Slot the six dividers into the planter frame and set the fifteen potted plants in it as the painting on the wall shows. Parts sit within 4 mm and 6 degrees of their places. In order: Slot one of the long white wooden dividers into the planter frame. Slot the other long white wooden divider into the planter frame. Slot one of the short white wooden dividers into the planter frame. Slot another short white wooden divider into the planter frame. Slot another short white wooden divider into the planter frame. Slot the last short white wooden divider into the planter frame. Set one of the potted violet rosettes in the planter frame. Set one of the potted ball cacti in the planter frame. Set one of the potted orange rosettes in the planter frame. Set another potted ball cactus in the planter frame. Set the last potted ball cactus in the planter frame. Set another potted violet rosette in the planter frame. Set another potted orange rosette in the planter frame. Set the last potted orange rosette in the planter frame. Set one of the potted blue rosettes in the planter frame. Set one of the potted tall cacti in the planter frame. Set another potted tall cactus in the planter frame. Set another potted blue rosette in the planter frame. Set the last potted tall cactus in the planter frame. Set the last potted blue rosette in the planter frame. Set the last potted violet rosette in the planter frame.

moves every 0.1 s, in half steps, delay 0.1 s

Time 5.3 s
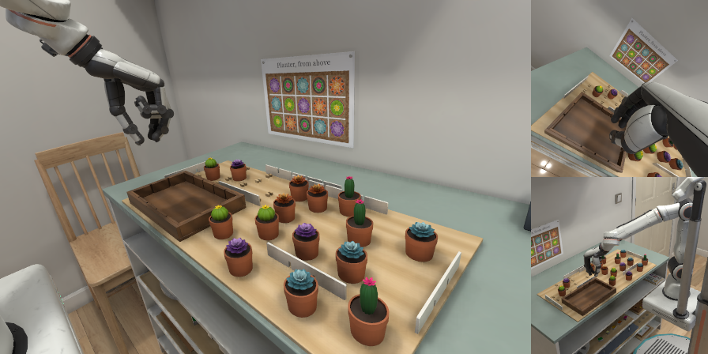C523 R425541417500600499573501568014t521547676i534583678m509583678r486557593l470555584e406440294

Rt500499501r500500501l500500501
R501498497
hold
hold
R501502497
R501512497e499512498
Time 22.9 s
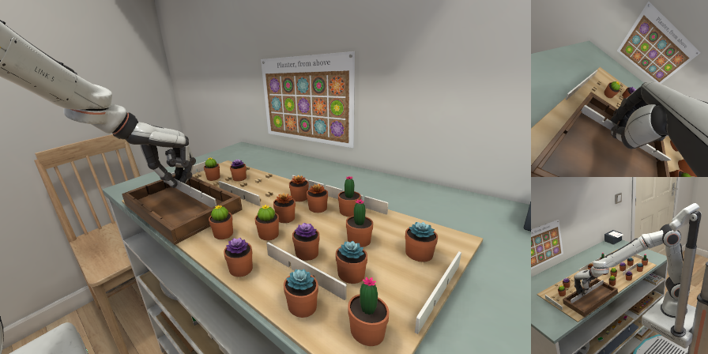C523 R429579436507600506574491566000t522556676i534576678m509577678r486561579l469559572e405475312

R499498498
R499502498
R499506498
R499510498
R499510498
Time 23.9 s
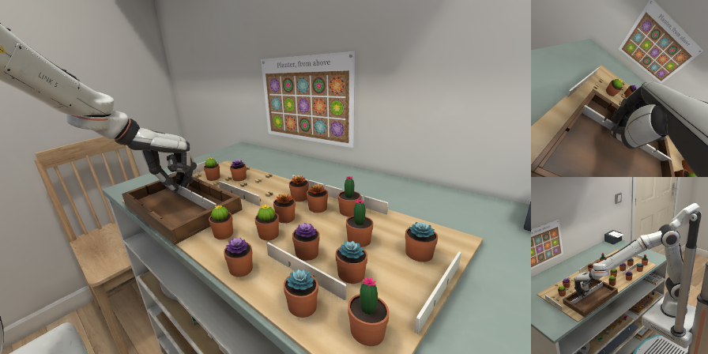C523 R429583437507600506574491567000t522556676i534576678m509577678r486561579l469559572e405476314

R501508497
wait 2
R499498498
Rt501511497m499492496
Rt500508498i499495498m500495497
R499500498t500502499i500499499m500498499
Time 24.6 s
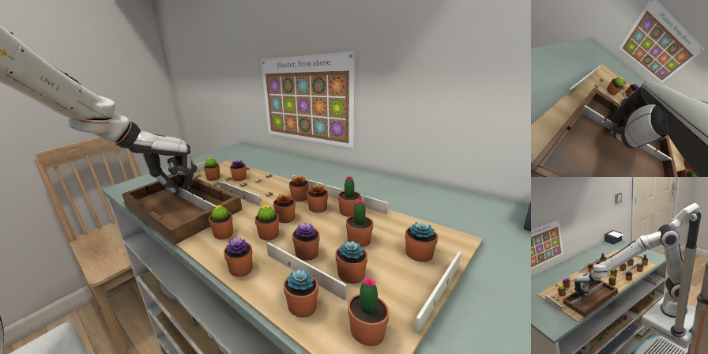C523 R429584437507600506574491566000t522556676i534576678m509577678r486561579l469559572e405476315

Rt500499500i500501500m500501500
Rt500499500i500501500m500501500
R501496496t500498500i500502500m500502500
R501494497t500498500i500502500m500502500
R503488497t500497500i500504500m500504500
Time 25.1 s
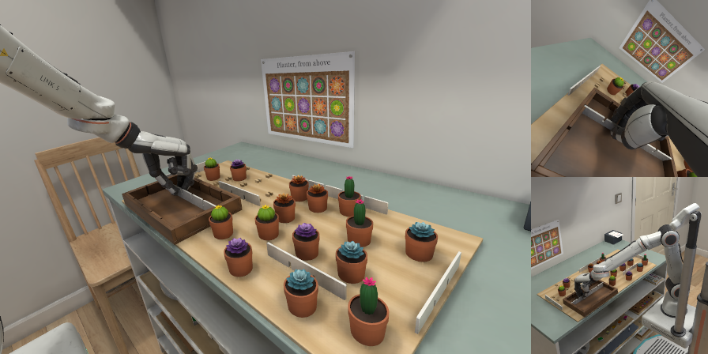C523 R429584436507600506574491566004t521554676i534579678m509580678r486561579l469559572e405476314

R513474495r500499502l500499502
R530458494t500498500
R557452489499500503500t500498500i500501500r500497508l501497507
R585454484r500498506l501498504
R604462482499498503500l501498507
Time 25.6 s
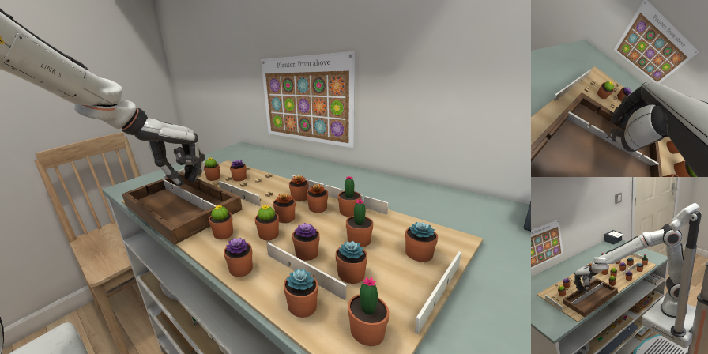C523 R438576435506600506574492567011t521550676i534583678m509583678r486558585l469557577e407475310

R608472482r500500503l501499506
R611478479498500501500
R611484479498500501500i500501500r500500503
R613486478498500501500r500500503l500500501
R611490479r500500503
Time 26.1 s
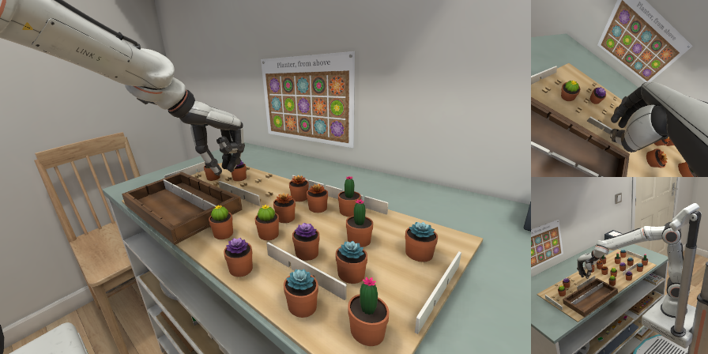C523 R467570430503600504573495568012t521550676i534583678m509583678r486558590l470555584e411475308

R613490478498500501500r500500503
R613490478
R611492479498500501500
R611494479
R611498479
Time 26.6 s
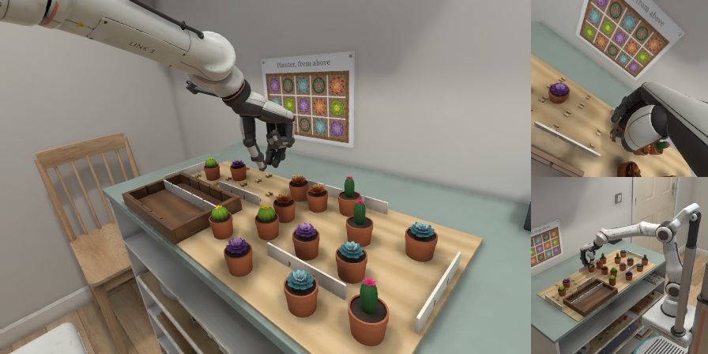C523 R497568425501600502573498568012t521550676i534584678m509583678r486558594l469555584e419477314

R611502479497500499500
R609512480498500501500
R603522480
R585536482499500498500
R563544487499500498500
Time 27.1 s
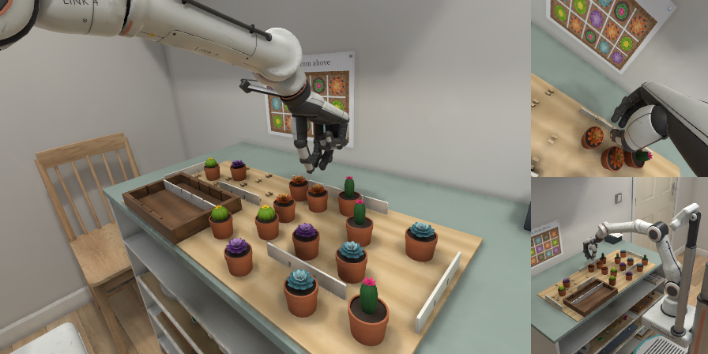C523 R526571420499600500573501568012t521550676i534584678m509583678r486558594l469555584e434483321

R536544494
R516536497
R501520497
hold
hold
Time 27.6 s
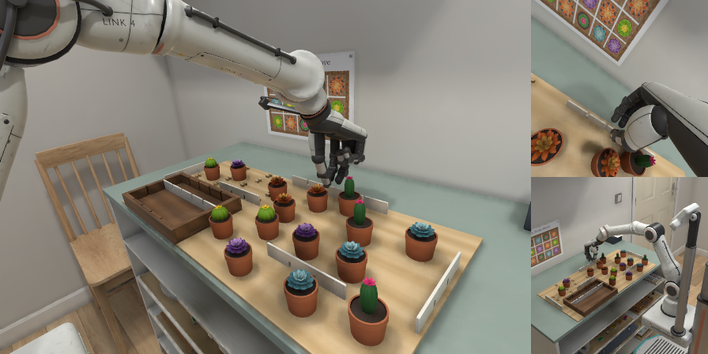C523 R534581418499600500573501568012t521550676i534584678m509583678r486558594l469555584e440487325

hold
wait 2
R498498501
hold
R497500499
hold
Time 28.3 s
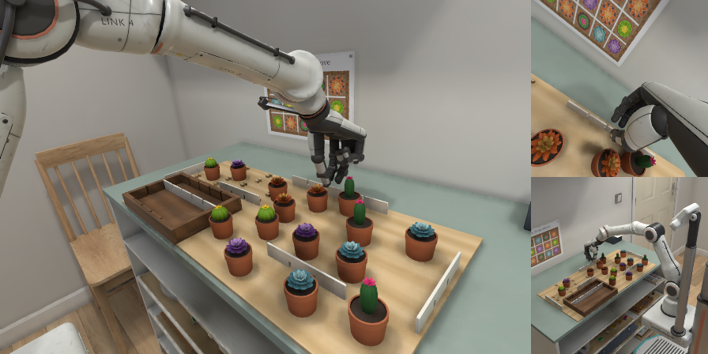C523 R533581419500600500573500568012t521550676i534584678m509583678r486558594l469555584e440487325

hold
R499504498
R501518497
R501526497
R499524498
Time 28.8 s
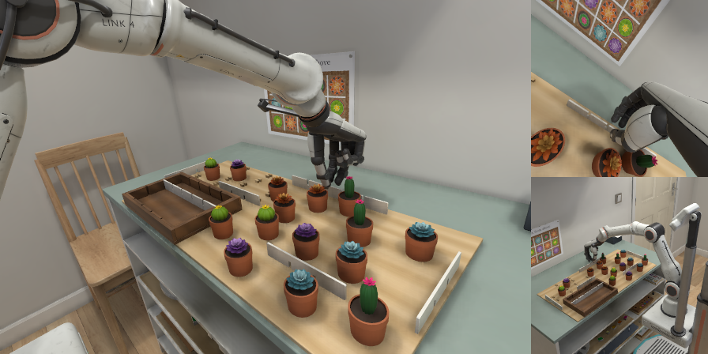C523 R533582419500600500573500568012t521550676i534584678m509583678r486558594l469555584e441487325

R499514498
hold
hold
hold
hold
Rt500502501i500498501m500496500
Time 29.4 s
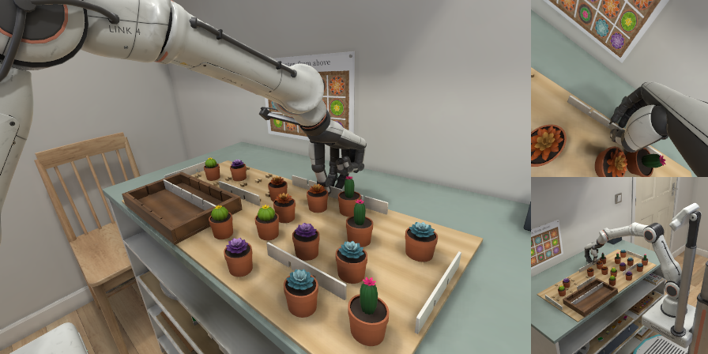C523 R533586419500600500573500568012t521550676i534584678m509583678r486558594l469555584e441488326

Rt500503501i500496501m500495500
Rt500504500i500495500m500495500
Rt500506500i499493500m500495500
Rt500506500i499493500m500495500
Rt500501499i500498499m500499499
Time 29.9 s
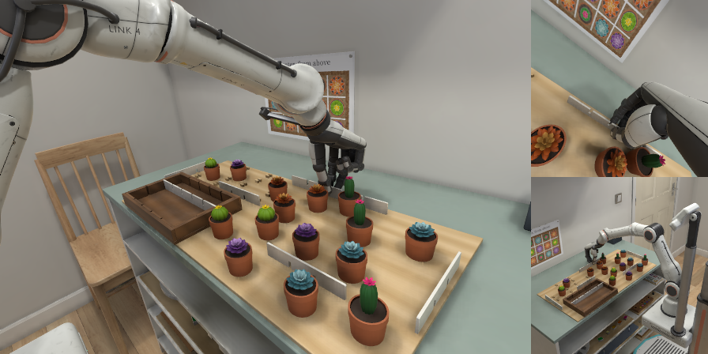C523 R534586419500600500573500568002t521554677i534578679m509577679r486558594l469555584e441488326

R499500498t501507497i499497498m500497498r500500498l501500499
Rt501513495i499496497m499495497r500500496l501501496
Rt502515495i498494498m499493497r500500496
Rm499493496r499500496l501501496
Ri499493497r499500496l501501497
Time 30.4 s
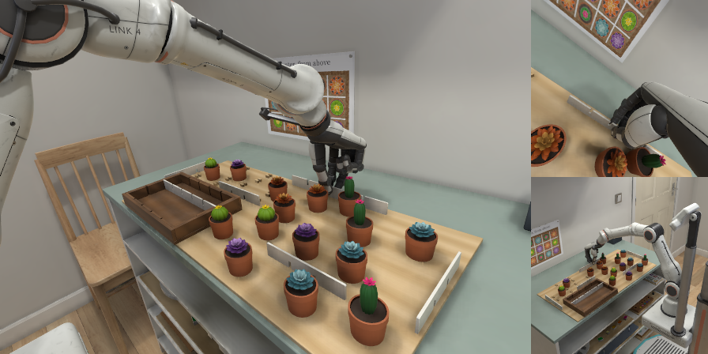C523 R534586419500600500573500568000t521556676i533577678m509576678r486558590l470556581e441488326

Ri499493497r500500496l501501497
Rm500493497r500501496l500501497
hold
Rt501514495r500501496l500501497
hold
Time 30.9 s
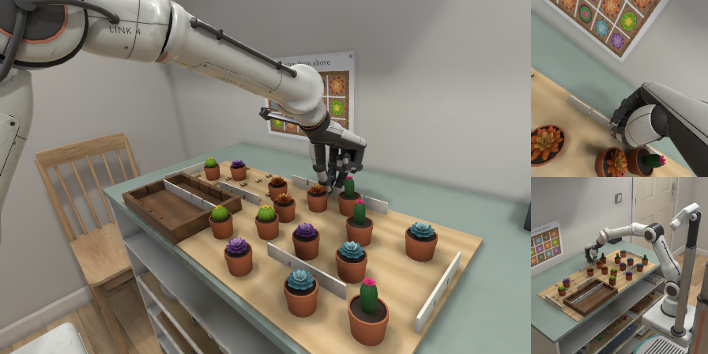C523 R534586419500600500573500568000t521556676i534576678m509576678r486558584l470558576e441488326

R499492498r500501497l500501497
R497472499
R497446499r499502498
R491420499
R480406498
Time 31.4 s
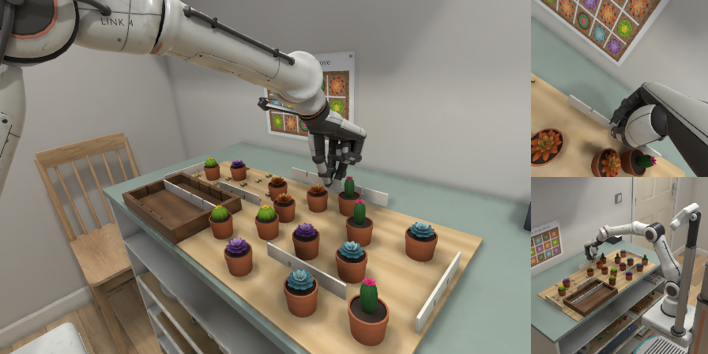C523 R533579419500600500573500568000t521556676i534576678m509576678r486560580l469559572e440487325

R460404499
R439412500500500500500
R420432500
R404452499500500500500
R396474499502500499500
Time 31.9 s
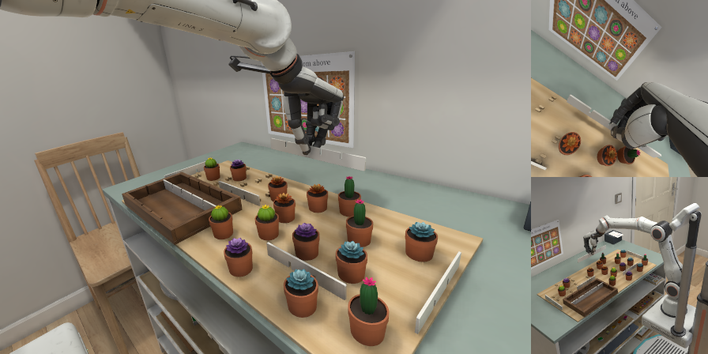C523 R519557419501600501573499568000t521556676i534576678m509576678r486560580l469559572e429480317

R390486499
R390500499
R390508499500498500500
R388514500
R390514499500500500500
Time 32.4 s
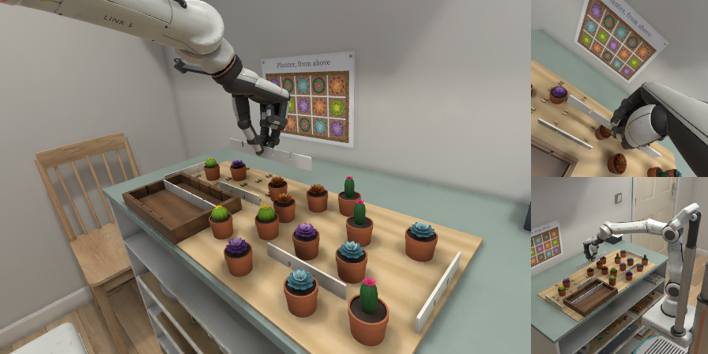C523 R489556419503600502573496568000t521556676i534576678m509576678r486560580l469559572e414475306

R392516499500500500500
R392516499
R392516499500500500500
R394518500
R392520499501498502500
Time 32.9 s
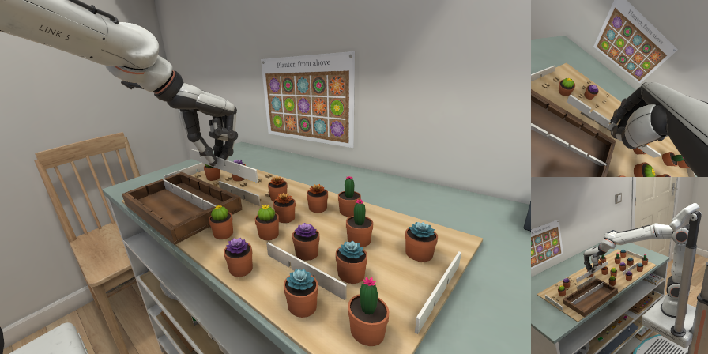C523 R460560420505600503573494568000t521556676i534576678m509576678r486560580l469559572e407473296

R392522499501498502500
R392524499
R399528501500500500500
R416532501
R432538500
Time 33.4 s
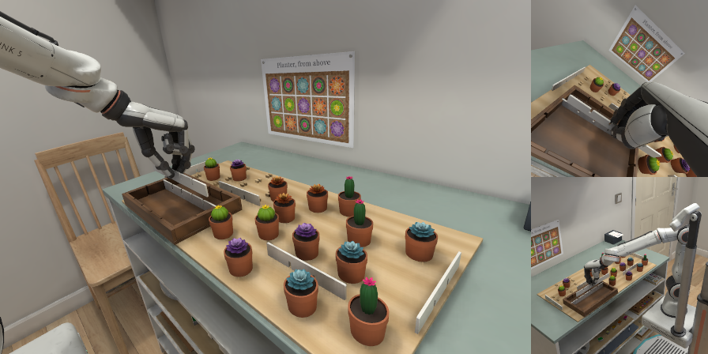C523 R432566420507600505573492568000t521556676i534576678m509576678r486560580l469559572e406473292

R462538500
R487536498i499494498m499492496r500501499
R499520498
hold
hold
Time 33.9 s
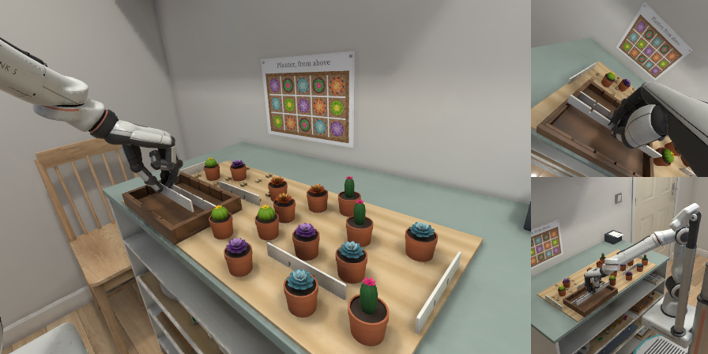C523 R425574420506600504573493568000t521556676i534576678m509576678r486561579l469559572e406473295

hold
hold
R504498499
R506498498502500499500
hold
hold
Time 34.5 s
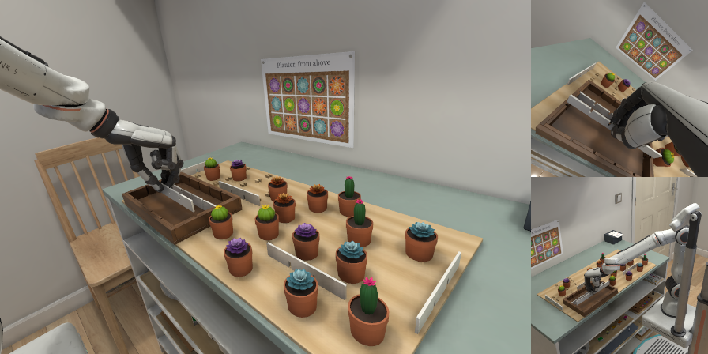C523 R425574420506600505573492568000t521556676i534576678m509576678r486561579l469559572e406473295

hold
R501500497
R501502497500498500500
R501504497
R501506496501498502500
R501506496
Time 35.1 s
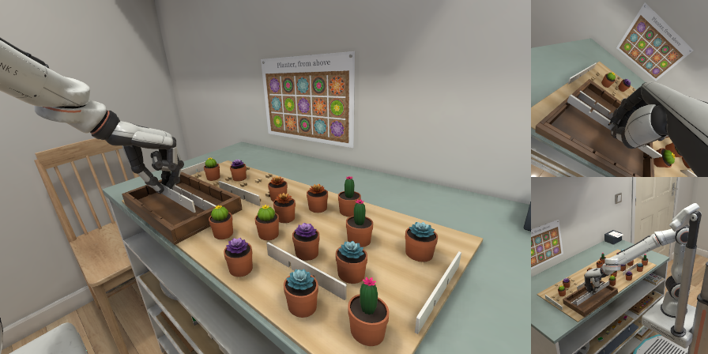C523 R425575420506600505572492569000t521556676i534576678m509576678r486561579l469559572e406473295

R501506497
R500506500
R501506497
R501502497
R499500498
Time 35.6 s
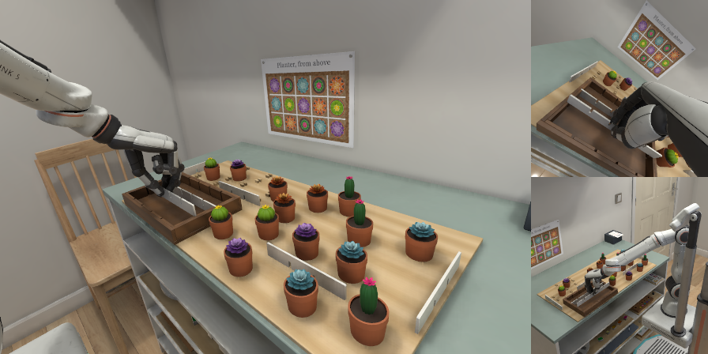C523 R425577420505600505572493569000t521556676i534576678m509576678r486561579l469559572e406473295

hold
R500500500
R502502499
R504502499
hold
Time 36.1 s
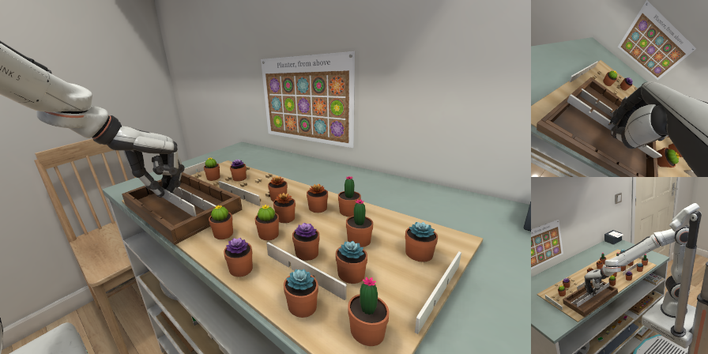C523 R425578420505600505572493569000t521556676i534576678m509576678r486561579l469559572e406473296

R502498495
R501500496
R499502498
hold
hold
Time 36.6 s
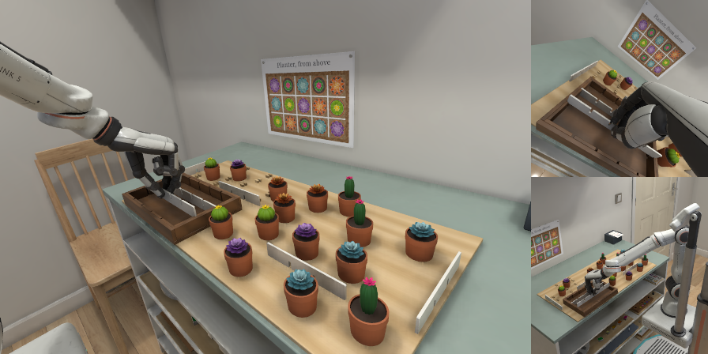C523 R425578420505600505572493569000t521556676i534576678m509576678r486561579l469559572e406473296

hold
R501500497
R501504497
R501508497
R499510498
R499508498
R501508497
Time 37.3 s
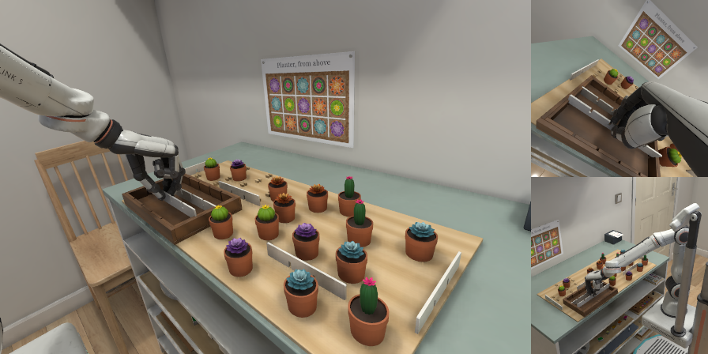C523 R425580420505600505572493569000t521556676i534576678m509576678r486561579l469559572e406473297

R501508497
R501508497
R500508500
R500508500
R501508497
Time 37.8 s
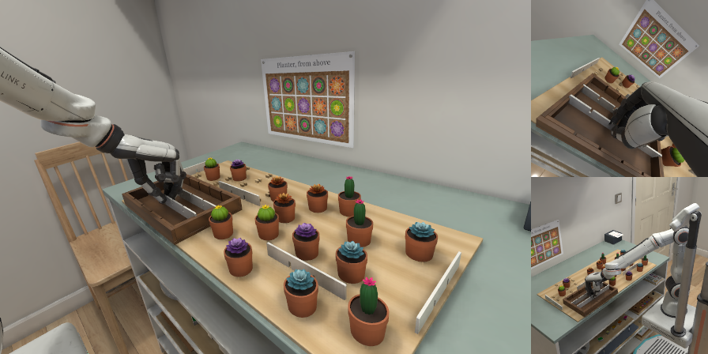C523 R425583420505600505572493569000t521556676i534576678m509576678r486561579l469559572e406473298

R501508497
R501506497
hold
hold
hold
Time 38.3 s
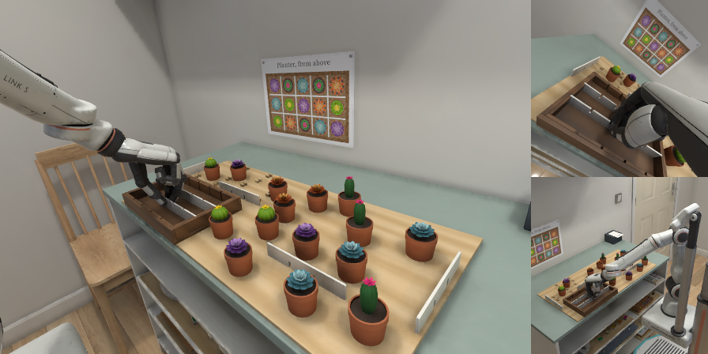C523 R425585420505600505572493569000t521556676i534577678m509576677r486561579l469559572e406474299

hold
hold
R501500497
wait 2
R501502497t501510497i499496498m499494497
Rt500503499i500499499m500498499
Rt500499500i500501500m500501500
R501500497t500499500i500501500m500501500
R501496497t500498500i500502500m500502500
R499490498500498500500t500498500i500502500m500502500
R499476504500496500500t500496500i500504500m500504500
R501464510500492500500t500497500i500504500m500504500r500499502l500499502
